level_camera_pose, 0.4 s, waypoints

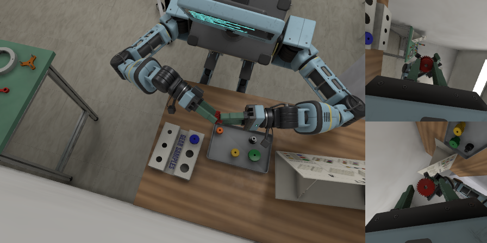R 81 761 321, 79 23 -57, 22 76 61, 64. L 111 761 310, -100 1 0, -1 -100 0, 30. Base. Camera 1792, -3 93 37, 100 3 0
R520690330579523443522576561064 L528690328400501500499400500030 B500500500

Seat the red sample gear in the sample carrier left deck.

R520690330579523443522576561027 L528690328400501500499400500000
